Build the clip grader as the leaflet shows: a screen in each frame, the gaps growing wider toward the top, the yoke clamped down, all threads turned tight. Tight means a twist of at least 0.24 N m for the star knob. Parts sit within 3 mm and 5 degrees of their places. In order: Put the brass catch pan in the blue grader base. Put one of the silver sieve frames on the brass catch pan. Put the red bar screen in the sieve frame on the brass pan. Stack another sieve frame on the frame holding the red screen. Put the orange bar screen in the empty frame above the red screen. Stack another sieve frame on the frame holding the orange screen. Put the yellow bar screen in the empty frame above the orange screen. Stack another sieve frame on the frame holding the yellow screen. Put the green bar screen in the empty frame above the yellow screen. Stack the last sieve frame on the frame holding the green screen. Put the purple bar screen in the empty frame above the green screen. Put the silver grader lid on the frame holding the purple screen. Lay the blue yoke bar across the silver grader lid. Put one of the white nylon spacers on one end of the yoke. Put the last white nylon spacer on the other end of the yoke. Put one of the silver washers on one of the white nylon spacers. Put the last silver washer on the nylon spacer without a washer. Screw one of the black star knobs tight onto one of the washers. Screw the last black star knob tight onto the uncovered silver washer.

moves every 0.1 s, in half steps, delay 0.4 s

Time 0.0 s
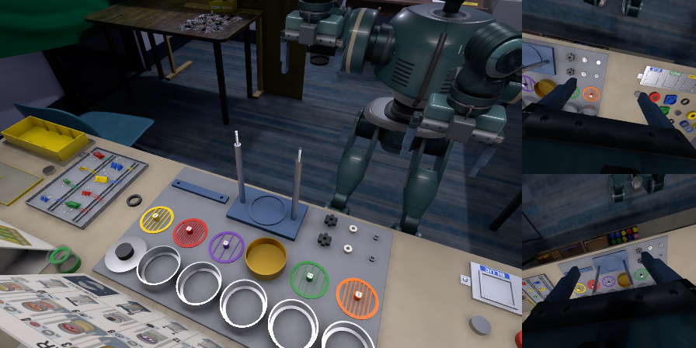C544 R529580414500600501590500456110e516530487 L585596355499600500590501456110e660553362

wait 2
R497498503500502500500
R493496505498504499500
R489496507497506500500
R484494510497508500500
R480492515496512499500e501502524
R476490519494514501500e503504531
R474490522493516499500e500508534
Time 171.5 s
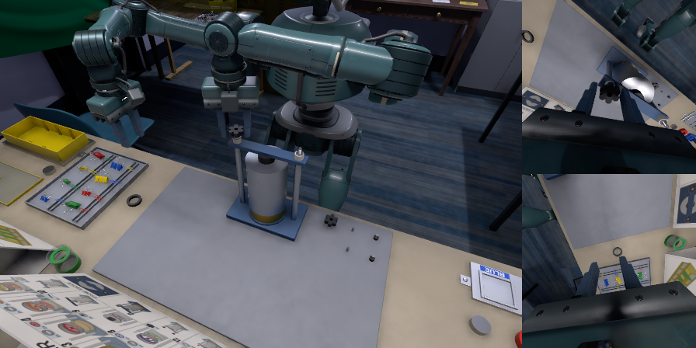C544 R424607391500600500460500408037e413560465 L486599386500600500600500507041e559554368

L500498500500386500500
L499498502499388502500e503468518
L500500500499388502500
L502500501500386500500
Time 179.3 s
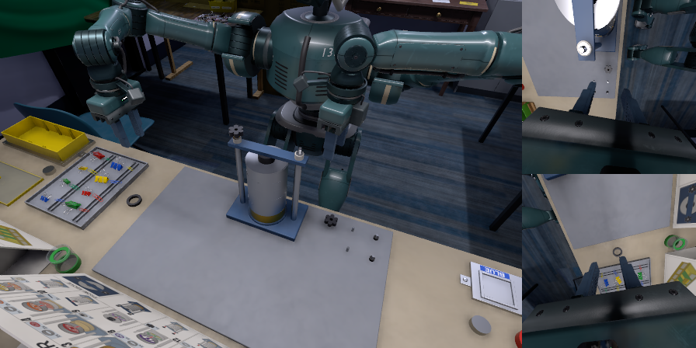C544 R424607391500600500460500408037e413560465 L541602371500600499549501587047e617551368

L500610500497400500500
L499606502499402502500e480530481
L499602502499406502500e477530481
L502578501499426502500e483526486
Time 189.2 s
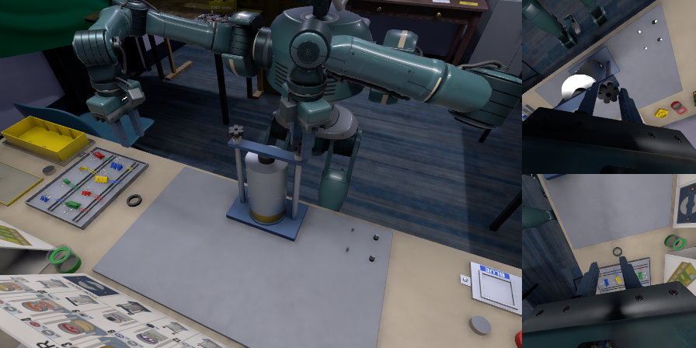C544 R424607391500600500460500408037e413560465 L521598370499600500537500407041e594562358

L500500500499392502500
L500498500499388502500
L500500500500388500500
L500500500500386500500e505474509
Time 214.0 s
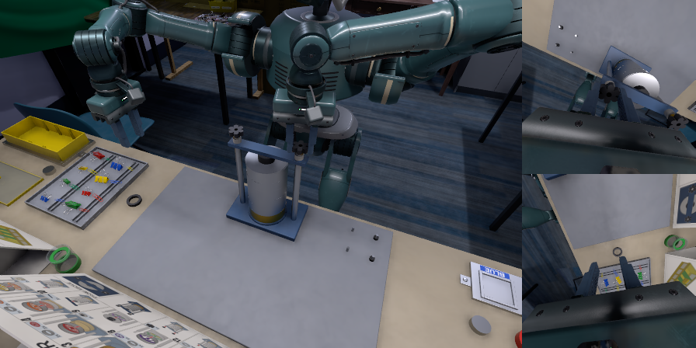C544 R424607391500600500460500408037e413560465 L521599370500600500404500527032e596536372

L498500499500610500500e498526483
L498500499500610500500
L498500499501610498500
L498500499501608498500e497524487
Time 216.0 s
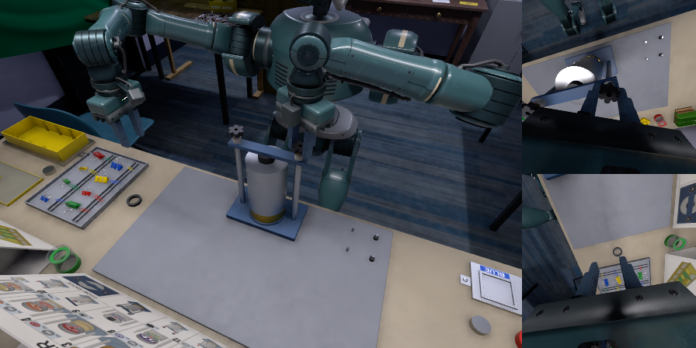C544 R424607391500600500460500408037e413560465 L521599370499600500558500419032e594562358

hold
L500502500
hold
hold
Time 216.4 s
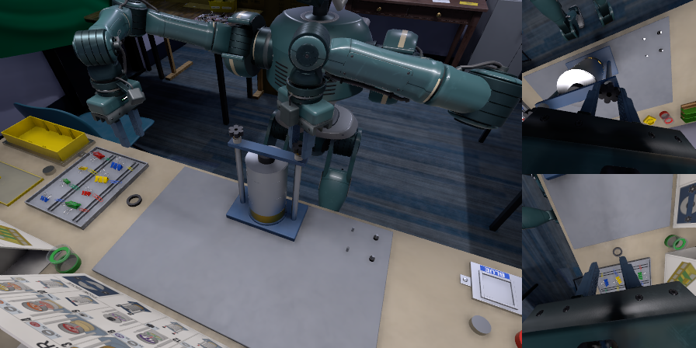C544 R424607391500600500460500408037e413560465 L521599370499600500554500416032e594562358

hold
L500484500e502480507
L502464501500500500540e507462514
L508444496500500500540e510458516
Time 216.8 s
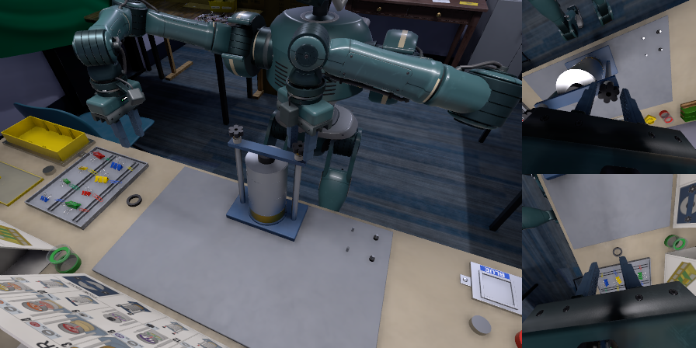C544 R424607391500600500460500408037e413560465 L521599370500600499553500415043e593562358

L522438489500500500540e522458518
L550452477502500501535e554468519
L579474467e577494514
L596490460e586516512
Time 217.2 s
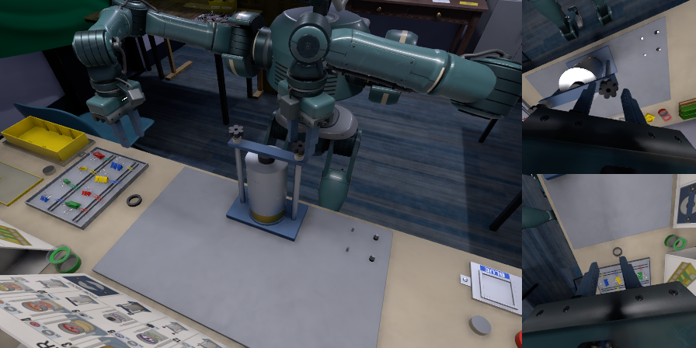C544 R424607391500600500460500408037e413560465 L521596370500600499553499415046e594558359

L598494457e587522515
L597494458
L592494462
L571496471
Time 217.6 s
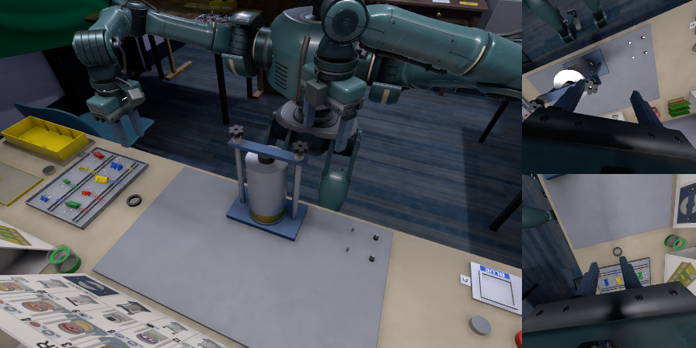C544 R424607391500600500460500408037e413560465 L533586365499600500553500415087e604553363

L545498480
L520498491
hold
hold
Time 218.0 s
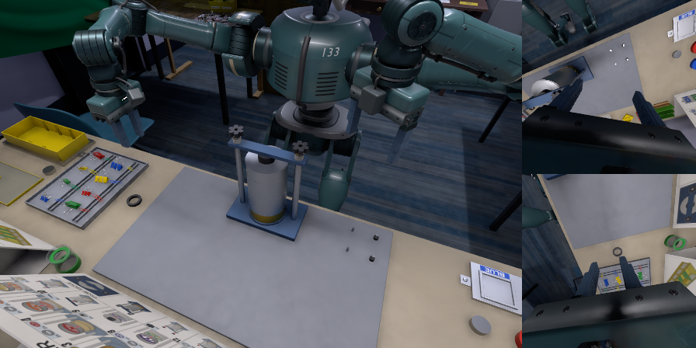C544 R424607391500600500460500408037e413560465 L553584356499600500553501415090e621558366

hold
hold
hold
hold
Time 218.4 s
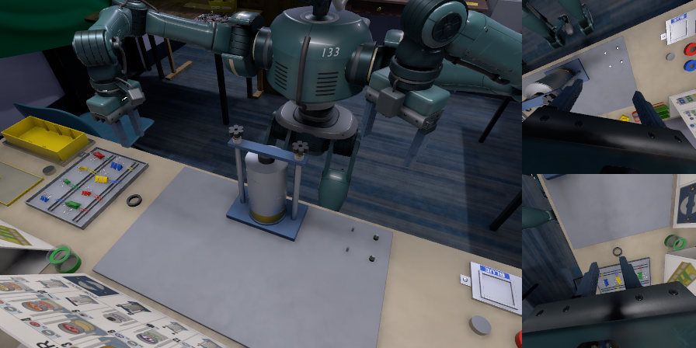C544 R424607391500600500460500408037e413560465 L557584354499600500553500415090e626560368

hold
hold
hold
hold
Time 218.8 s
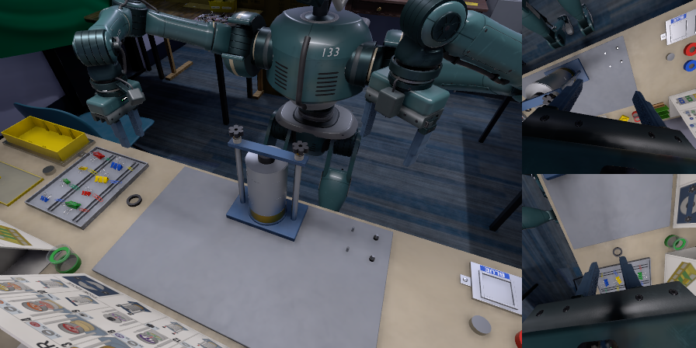C544 R424607391500600500460500408037e413560465 L557584354499600500553500415090e626560368

hold
hold
hold
hold
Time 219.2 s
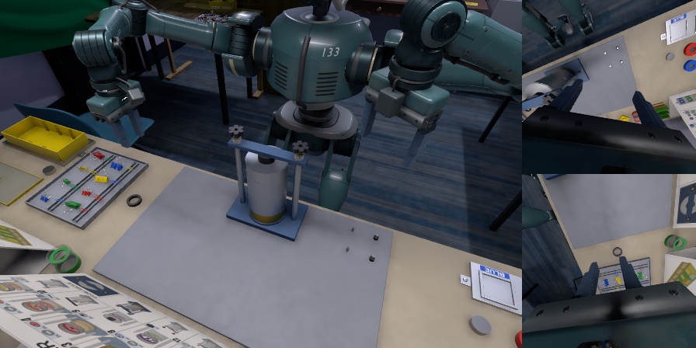C544 R424607391500600500460500408037e413560465 L557584354499600500553500415090e626560368

done
